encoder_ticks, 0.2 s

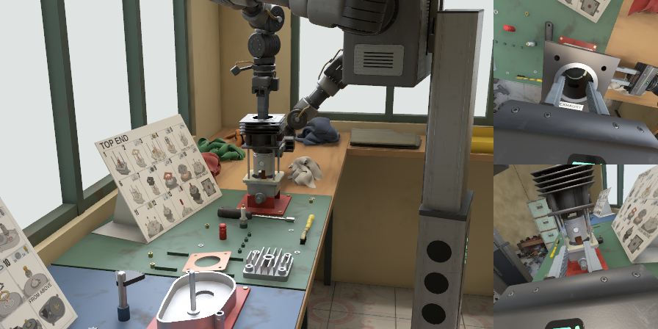R joints 47 33 -100 57 -4 75 -142, 454 -149 946, -21 98 0, 98 21 0, 30. L joints 102 -4 -112 105 -66 4 30, 427 -10 1092, 2 0 -100, 20 -98 0, 41. Torso joints 923. Base. Camera -261 1545 1435, 41 -87 -28, -90 -43 -1
2587,2429,914,2697,2002,2901,429,30,3204,1999,774,3240,1300,2098,2384,41,923,0,0,2048

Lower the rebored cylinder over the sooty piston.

2587,2431,913,2701,2003,2898,428,30,3210,2002,781,3249,1298,2100,2391,55,924,0,0,2048
